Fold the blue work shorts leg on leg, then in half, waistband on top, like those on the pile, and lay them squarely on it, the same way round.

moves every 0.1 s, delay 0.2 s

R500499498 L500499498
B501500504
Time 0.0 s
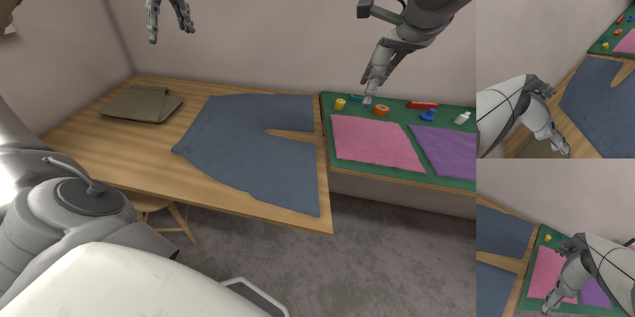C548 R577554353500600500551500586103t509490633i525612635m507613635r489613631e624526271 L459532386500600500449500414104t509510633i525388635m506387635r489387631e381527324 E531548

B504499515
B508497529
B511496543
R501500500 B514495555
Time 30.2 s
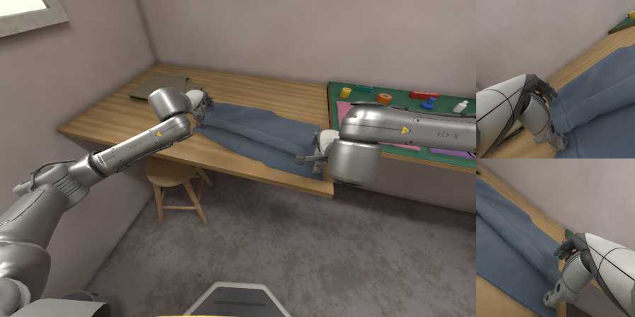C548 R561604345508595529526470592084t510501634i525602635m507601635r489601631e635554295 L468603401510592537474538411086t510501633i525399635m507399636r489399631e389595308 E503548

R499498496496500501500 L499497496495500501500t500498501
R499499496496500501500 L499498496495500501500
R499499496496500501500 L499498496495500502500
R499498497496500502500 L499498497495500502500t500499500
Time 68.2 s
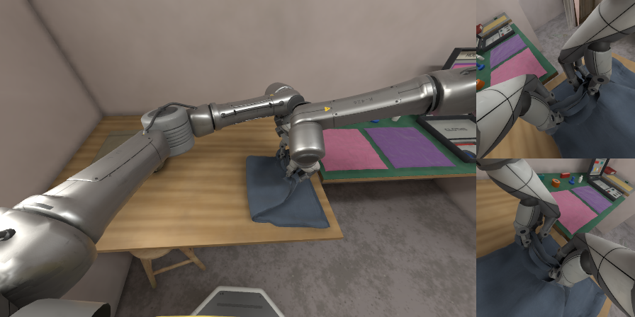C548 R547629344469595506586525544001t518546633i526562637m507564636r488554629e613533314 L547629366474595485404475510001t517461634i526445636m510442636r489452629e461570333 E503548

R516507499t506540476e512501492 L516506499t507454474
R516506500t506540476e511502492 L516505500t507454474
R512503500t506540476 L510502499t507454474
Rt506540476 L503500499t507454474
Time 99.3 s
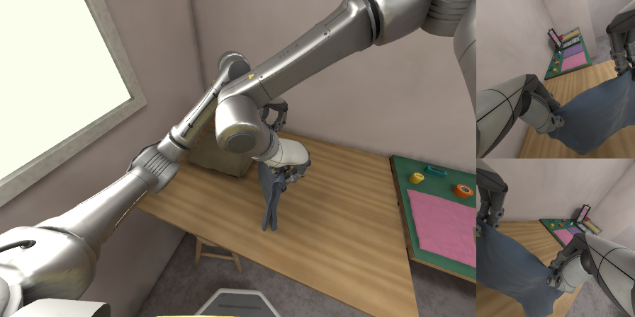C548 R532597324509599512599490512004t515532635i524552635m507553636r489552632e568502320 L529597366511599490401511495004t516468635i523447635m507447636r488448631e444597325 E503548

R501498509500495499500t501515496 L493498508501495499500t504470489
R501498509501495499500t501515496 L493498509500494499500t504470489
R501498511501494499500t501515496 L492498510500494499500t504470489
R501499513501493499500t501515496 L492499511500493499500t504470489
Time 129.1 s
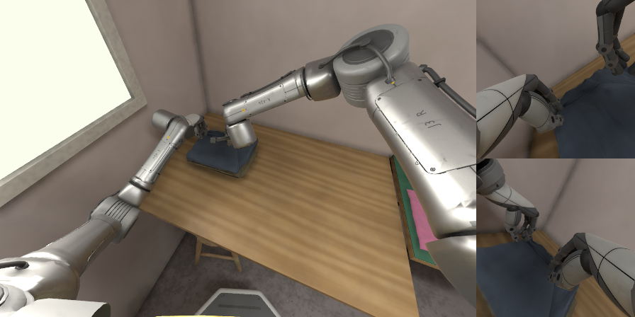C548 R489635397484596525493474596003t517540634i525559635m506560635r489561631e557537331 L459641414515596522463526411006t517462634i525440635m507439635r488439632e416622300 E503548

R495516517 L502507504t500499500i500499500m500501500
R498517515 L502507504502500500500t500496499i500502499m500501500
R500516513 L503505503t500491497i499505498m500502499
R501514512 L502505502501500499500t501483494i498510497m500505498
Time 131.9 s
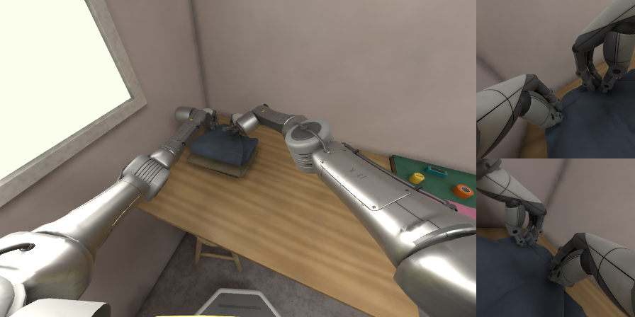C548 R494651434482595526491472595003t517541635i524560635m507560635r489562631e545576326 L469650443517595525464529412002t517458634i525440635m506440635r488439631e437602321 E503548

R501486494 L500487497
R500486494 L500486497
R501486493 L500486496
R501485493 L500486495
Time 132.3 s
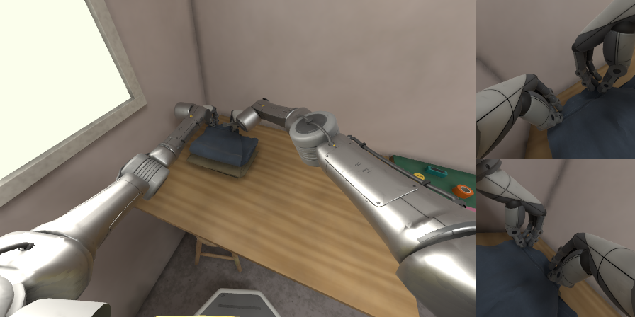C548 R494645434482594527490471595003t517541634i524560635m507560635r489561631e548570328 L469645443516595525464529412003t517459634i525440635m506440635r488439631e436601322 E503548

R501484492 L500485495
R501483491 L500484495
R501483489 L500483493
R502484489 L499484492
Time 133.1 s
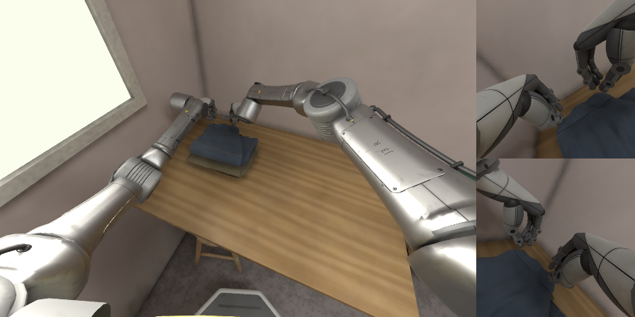C548 R494635431482594527490471595003t517541634i524560635m507560635r489561631e552554331 L468635440516595525464530412003t517459634i525440635m506440635r488439631e431603320 E503548

hold
hold
R500498495e497503500 L501498498
R500498494e496500500 L501498498
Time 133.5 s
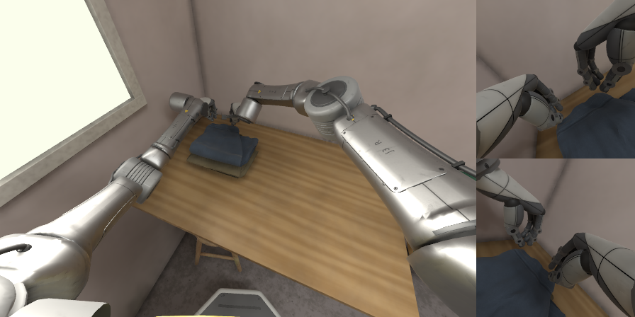C548 R494635431482595527491471595003t517541634i524560635m507560635r489561631e552554331 L469635440516595525464529412003t517459634i525440635m506440635r488439631e431603320 E503548

R500498494 L501498498
hold
hold
hold
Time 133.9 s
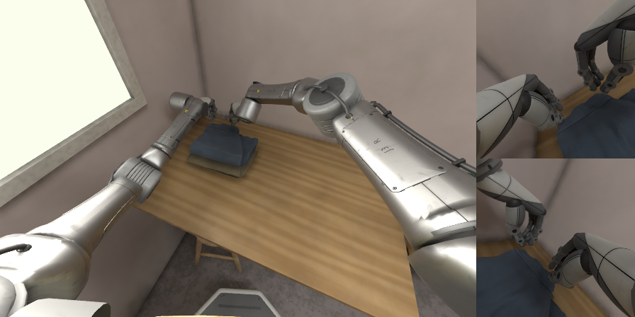C548 R494635430482595527490471595003t517541634i524560635m507560635r489561631e551552331 L469635440516595525464530412003t517459634i525440635m506440635r488439631e431603320 E503548

R500499492 L500499494
R500499487 L498499490
R500498483 L496499486
R499498482 L495499484
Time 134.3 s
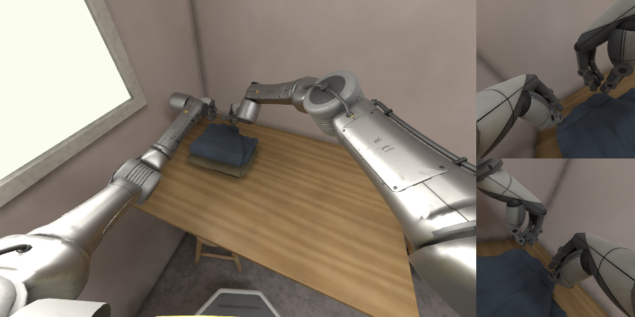C548 R494635428482595527491471595003t517541634i524560635m507560635r489561631e551550331 L468635438516595525464530412003t517459634i525440635m506440635r488439631e430605318 E503548

R499501480 L495500483
R500502478 L495501482
R501503478 L494502481
R500502479 L494503481
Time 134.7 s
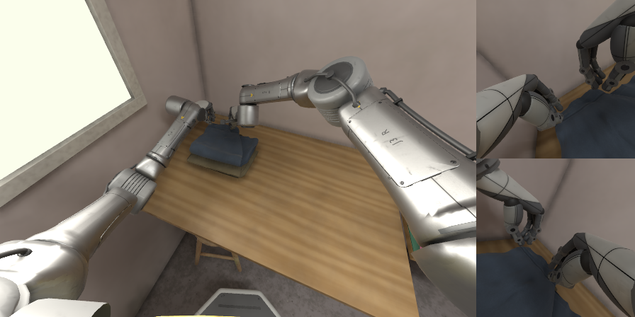C548 R493635422481594527490471595003t517541634i524560635m507560635r489561631e553544331 L466635432516595525464530412003t517459634i525440635m506440635r488439631e426611314 E503548

R499503479 L496503483
R500505481 L496505484
R501509483 L496508485
R501513484 L497512486
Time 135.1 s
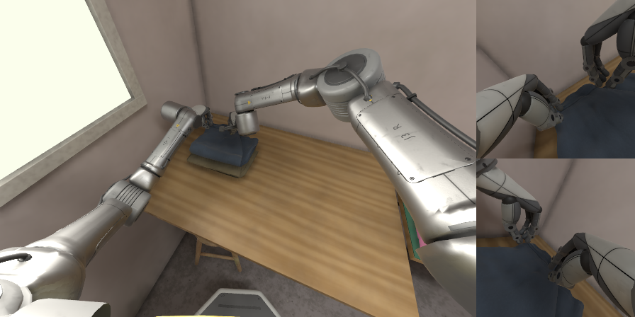C548 R493637414482594527491471595003t517541634i524560635m507560635r489561631e556542331 L464637425516595525464530412003t517459634i525440635m506440635r488439631e422616308 E503548

R501516486 L498516488
R501519488 L499518490
R500518492 L499518494
R500516495 L500516496
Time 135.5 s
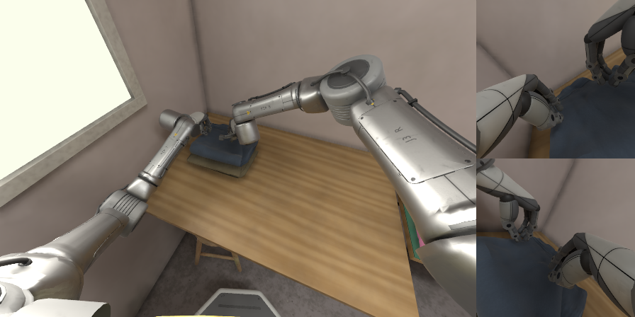C548 R493643409482594527491471595003t517541634i524560635m507560635r489561631e558545331 L462643421516595525464530412003t517459634i525440635m506440635r488439631e420620304 E503548

R500514497 L500514497
R500513497 L500512498
R501510498 L501510499
R501507499 L501508498
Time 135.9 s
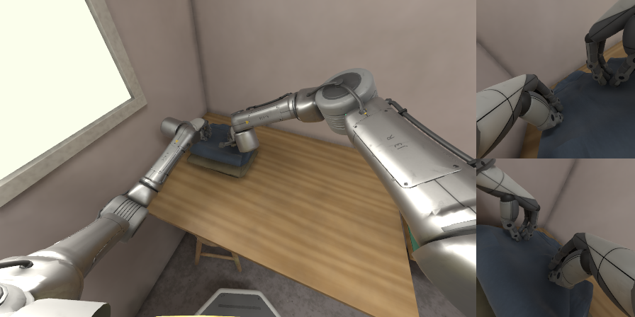C548 R492651407482595527490471595003t517541634i524560635m507560635r489561631e557552331 L462650419517595525464530412003t517459634i525440635m506440635r488439631e421623301 E503548

R501504498 L501504497
R500501496 L500501496
R499500494t500499500 L499499495t500501501
R499499493 L499499494
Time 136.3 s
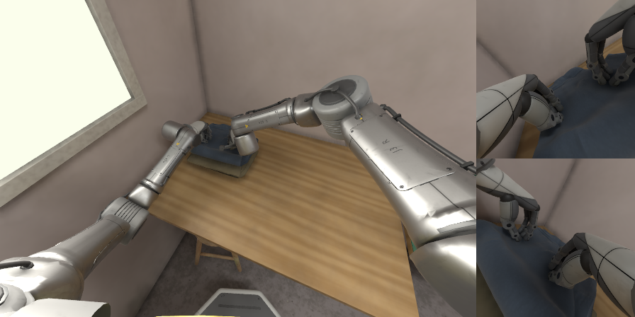C548 R492653407482595527491471595002t517542634i524560635m507560635r489561631e557554331 L462653419517595525464530412003t517459634i525440635m506440635r488439631e421624300 E503548

R499499493t500498501 L499499493
R499499493 L498499493
R498500491 L498499492
R498499491 L498499491t499503501
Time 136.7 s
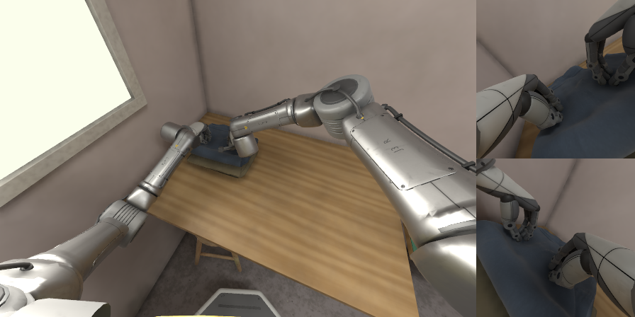C548 R491653405482594527490471595002t517542634i524560635m507560635r489561631e557554331 L461653416516595525464530412002t517458634i525440635m506440635r488439631e420625298 E503548

R498499491t499497500 L498499491
R498499491e497500500 L498498491
R498499491e496499500 L497499492t499503500
R498499491t500498501 L497499492
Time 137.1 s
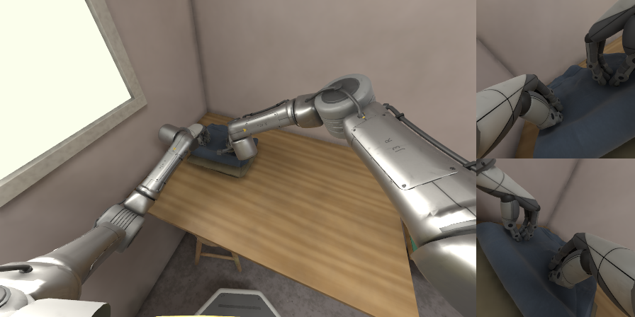C548 R490653402482594527491471595003t517541634i524560635m507560635r489561631e557553331 L460653413516595525464530412003t517459635i525440635m506440635r488439631e418627295 E503548

R498499491t500502500i500499500r500497500 L498499492
R498500491t500507498i500497499m500498499r500494500 L498499492
R498499493t501510497i499495498m500497499 L499499493
R499499494t500505498i500497499 L499499493
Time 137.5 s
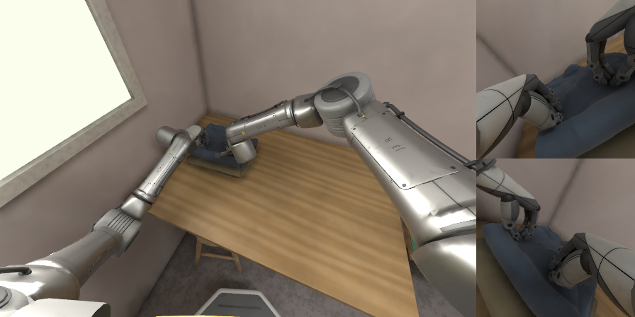C548 R489653398482595527491471595000t517544634i525559635m507560635r489558632e557552332 L459653410516595525464530412003t517459634i525440635m506440635r488439631e416628293 E503548

R499499495t500502499m500499500 L499499494t499503501
R500498496t499500500i500499500
R500496497t499499501m500501501 L501496497
R501492498t499498501r500499500 L501492498
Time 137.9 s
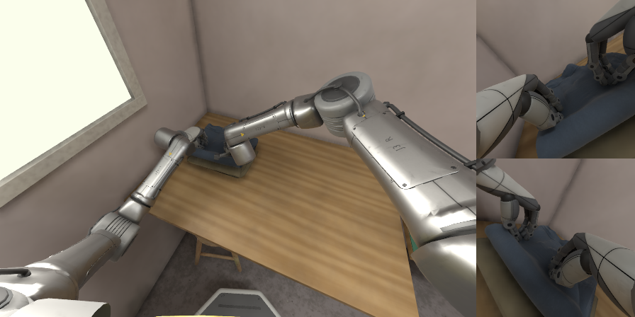C548 R488653397482595527490471595000t518546632i525558635m507558634r489555632e557552332 L458653409516595525464530412003t517459634i525440635m506440635r488439631e415629291 E503548

R501488499i500499500 L501489498
R501486499r500499500 L501486499
R501484498t499496501i500502501m500502500r500506500 L501483499t500499500
R501483498 L501481499
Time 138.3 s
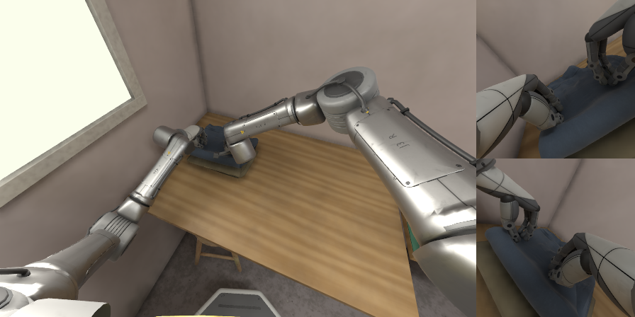C548 R488649396482594527491471595000t518544634i525558635m507559635r489555632e558549332 L458649408516595525464530412006t516462635i525440635m506440635r488439631e415628292 E503548

R501481499 L501480499t500498499
R502480499t500499500i500501500 L501480499
R503480499 L501481500
R504482498 L501481500
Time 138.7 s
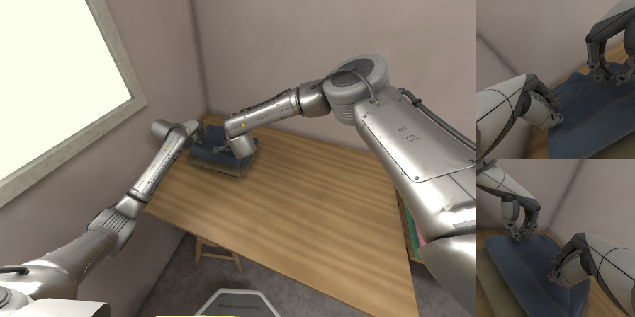C548 R489643396482594527491471595003t517541634i525560636m507560635r489560632e559544332 L458643408517595525464530412004t517460634i525440635m506440635r488439631e414627293 E503548

R504484498 L501483500
R504485499 L502485499
R503488498 L502487499
R503490499 L501490499
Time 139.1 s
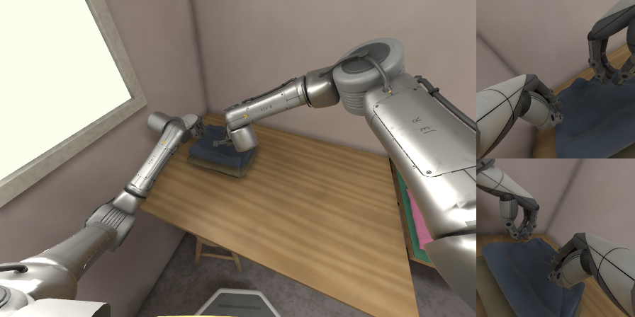C548 R490635396482594527491471595003t517540634i525560636m507561635r489561632e561537331 L458635409516595525464530412003t517459634i525440635m506440635r488439631e413624296 E503548

R503494499
hold
hold
L501498499
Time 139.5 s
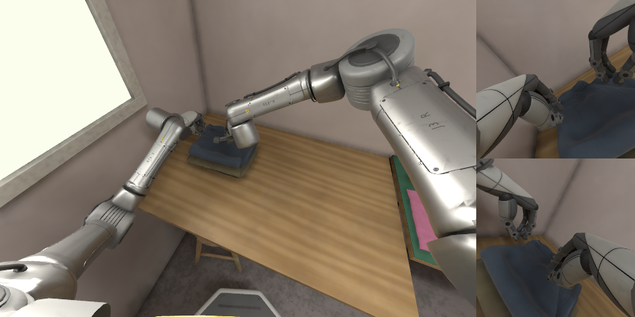C548 R491632396482595527491471595003t517540634i525560636m507561635r489561632e562535331 L458633409516595525464529412003t517459634i525440635m506440635r488439631e412623297 E503548

hold
hold
R501499500
R501500501
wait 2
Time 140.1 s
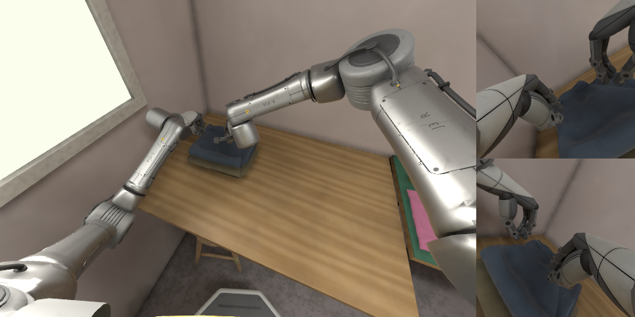C548 R490632396482595527491471595003t517540634i525560636m507561635r489561632e562535331 L458632409517595525464530412003t517459634i525440635m506440635r488439631e412623297 E503548

L501499499
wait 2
R501499497500502500500 L500500496
R501499495499504500500 L499501493499500501500
R500500492499505499500 L498503491
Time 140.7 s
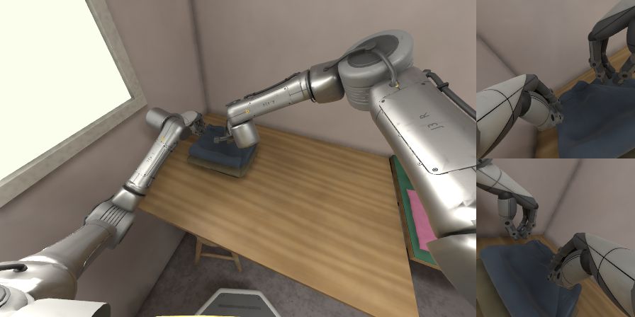C548 R491633396482595527492471595003t517540634i525560636m507561635r489561632e562535331 L458633408516595525464529412003t517459634i525440635m506440635r488439631e412624297 E503548

R500502491499506499500 L498505490498500500500e502505495
R500505491499507499500 L498508489498499500500e502506494
R501507491498508499500 L499509489498499500500e501505494
R501508490498508499500 L500511490498500500500
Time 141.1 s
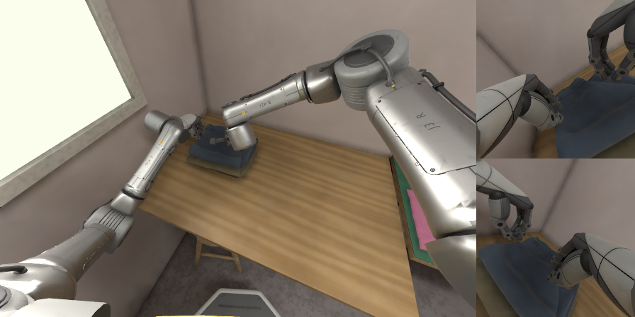C548 R491634394485595527500473596003t517540634i525560636m507561635r489561632e560536331 L457635405516596523464527411003t517459634i525440635m506440635r488439631e412626294 E503548

R501510490498509499500 L500514491497500500500
R501513490498508499500 L501517492
R502516491499507499500 L501518494
R502520493 L501519495
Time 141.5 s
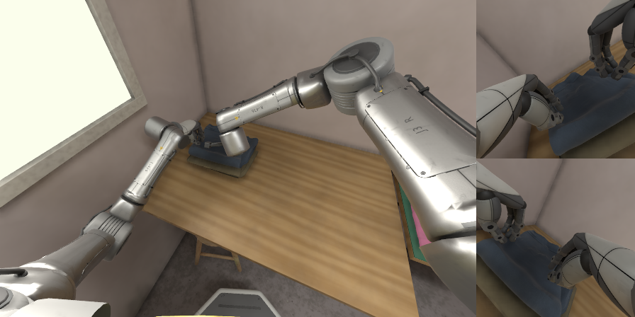C548 R491639390490596526511476596003t517540634i525560636m507561635r489561632e556539331 L457641401516597520464524410003t517459634i525440635m506440635r488439631e412628291 E503548

R502524493 L500518496
R502523495 L500516497
R501520496500500500500 L500514497
R500516497 L501511498
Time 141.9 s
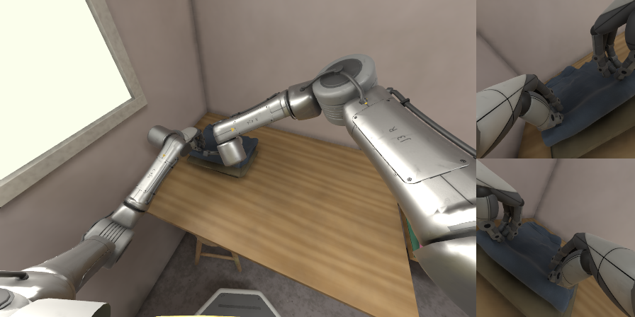C548 R491648388491596526514476596003t517540634i525560636m507561635r489561632e553546331 L456649400516597520464524410003t517459634i525440635m506440635r488439631e413630287 E503548

R500512497 L500508498t500500501
R500506497 L500504498
R500501497e496500500 L500501497
R500500496 L500500496
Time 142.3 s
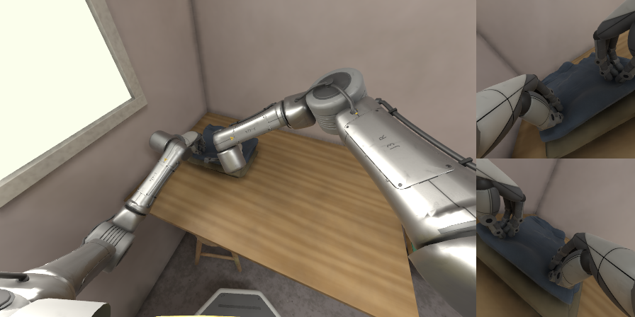C548 R491654387491596526514476596002t517542634i525560636m507561635r489561632e552551331 L456653399516597520464524410002t517458634i525440635m506440635r488439631e413632286 E503548

R499500495 L499500496t500502500
R499501495t499497501 L499500495
R499501494 L499500494
R499501493r500500499 L499500493t499504501
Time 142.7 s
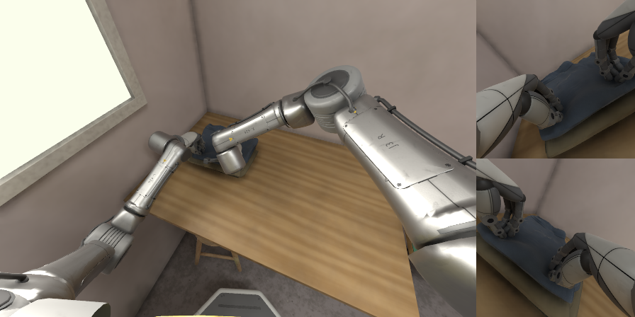C548 R491653386491596526514476596001t517543634i525560636m507561635r489561632e551549331 L456653398516597520464524410001t517457634i525440635m506440635r488439632e412632285 E503548

R499500493t499496501 L499500493
R499500493t499495501 L499500494
R499501493 L499501494t499505501
R499501493t499495502 L498501493
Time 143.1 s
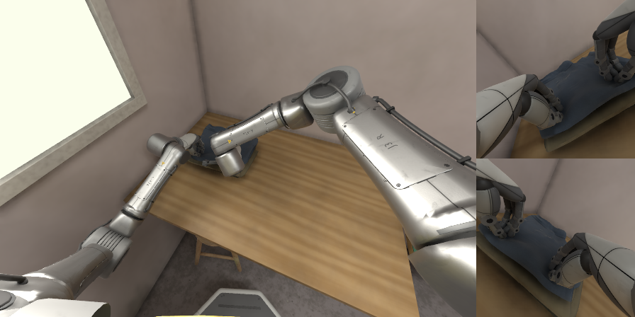C548 R490653383491596526514476596002t517542634i525560636m507561635r489561631e550549331 L455653396516597520464524410002t517458634i525440635m507440635r488439632e411633283 E503548

R499501493 L498500493t499505501r500501499
R499500494 L499500493
R499500494r500499501 L499500494
R499500495 L499500495
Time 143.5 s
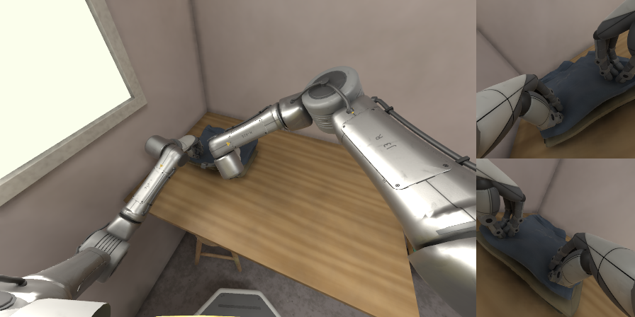C548 R489654381491596526514476596003t517541635i525560636m507561635r489561631e550550331 L454654393516597520464524410003t517459634i525440635m507440635r488439631e410634280 E503548

R499501495t499497500 L499500496
R500500496 L500500496
R500499496 L500499497
R501495498 L500495498
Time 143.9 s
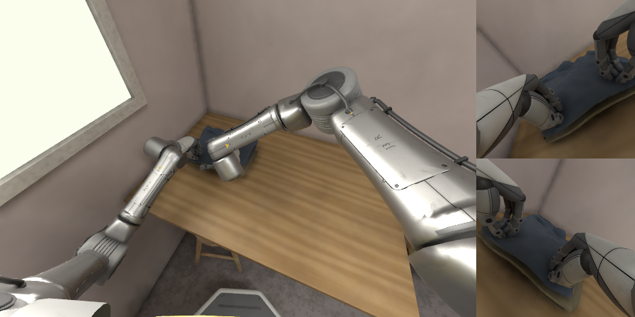C548 R488654379491596526514476596004t517540635i525560636m507561635r489561632e549550331 L454654392516597520464524410004t517460634i525440635m507440635r488439631e410634279 E503548

R501491499 L501491498r501500500
R501486499t500499500r499500499 L501486499
R501483499r500500499 L501483499t500501501r500500501
R501480499t500502499 L501480499t500499500
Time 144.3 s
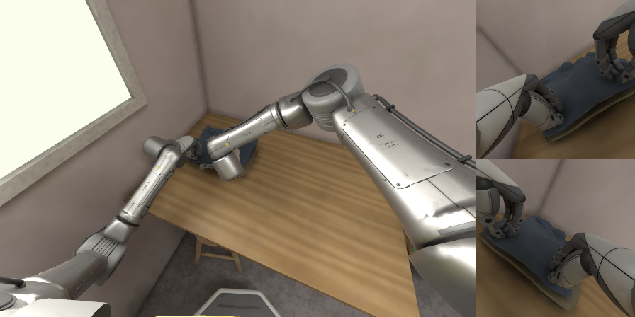C548 R489651379491596526514476596006t516538635i525560636m507561635r489560631e550547331 L454651391516597520464524410006t516462635i525440635m506440635r489439631e409634279 E503548

R501478499 L501478499t501497499
R501477499 L501476499
R502477499t500501500 L501476499
R503477499 L501477500
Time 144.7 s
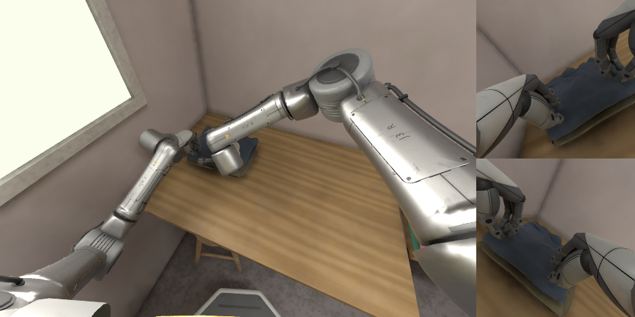C548 R489643379491596526514476596004t517540634i525560636m507561635r489560631e552540331 L454642391516597520464524410004t517460634i525440635m506440635r489439632e408631282 E503548

R503478498 L502478500
R504480499 L502480500
R504482499 L501483499
R504486499 L501485499
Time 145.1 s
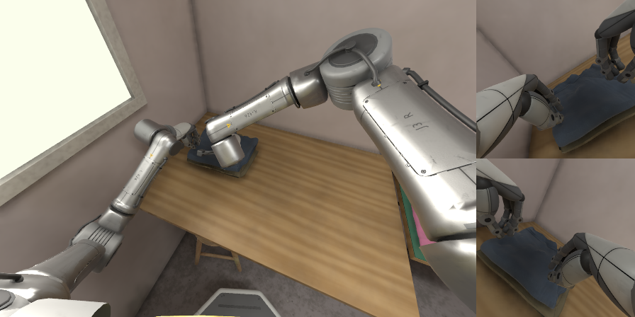C548 R490634379491596526514476596003t517541634i525560636m507561635r489560631e554533330 L454634392516597520464524410004t517459634i525440635m506440635r489439632e407629286 E503548

R503489499 L502488500
R502494498
L501498499
hold
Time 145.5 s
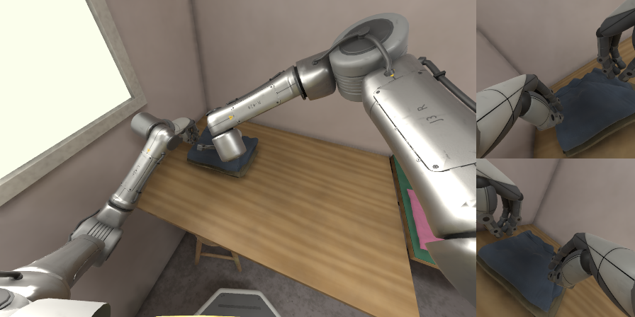C548 R490629379491596526514476596003t517541634i525560636m507561635r489560631e556530330 L454629392516597520464524410004t517459634i525440635m506440635r489439632e406627288 E503548

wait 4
L501499500
hold
L501499499
hold
Rt500499500i500501500r500501500 Li500499500m500499500r500499500
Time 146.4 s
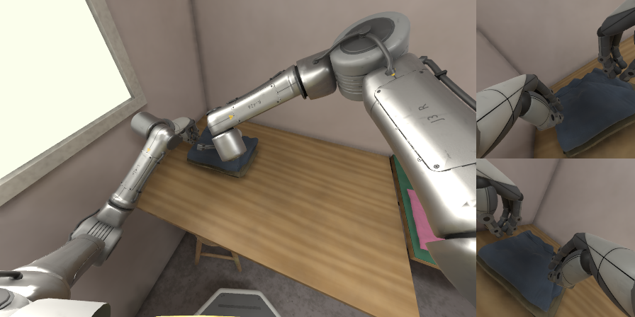C548 R490629379491596526514476596003t517541634i525560636m507561635r489561631e556530330 L454629392516597520464524410004t517459634i525440635m507439635r489439632e406627288 E503548

R503498498t499496500i500504500m500504500r500505500 L501498498t499504500i500495500m500496500r500496500
R505496496t499493500i500508500m500507500r500508500 L502497497t499507500i500492500m500493500r500492500
R507494494499500500500t498490500i500510500m500510500r500510501 L503495496t498510500i500490500m500490500r500490500
R509493493499500499500t498489500i500511500m500511500r500510501 L504494495500499500500t498511500i500489500m500489500r500489500
R510493492499500499500t498489500i500511500m500511500r500510500 L504493495t498511500i500489500m500489500r500490500
R511493491t498489500i500511500m500511500r500511500 L504492494t498511500i500489500m500490500r500490500
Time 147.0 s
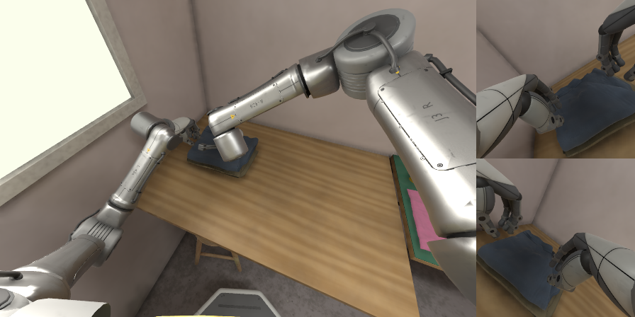C548 R492628377491597525514477596021t515532634i525570635m507570635r489570631e558527330 L455628391516597520465524410022t515468634i525431635m507430635r489430632e406627288 E503548

R512492490499500500500t498489500i500510500m500510500r500511500 L505492494500500501500t498511500i500490500m500490500r500490500
R513491490499500499500t498489500i500510500m500510500r500511500 L505491493t498511500i500490500m500490500r500489499
R514491489498501499500t498490500i500510500m500510500r500510500 L506491493500499500500t498510500i500490500m500489500r500489499
R515490488t498490499i500511500m500511500r500510500 L505491492t498510500i500489500m500489500r500489500
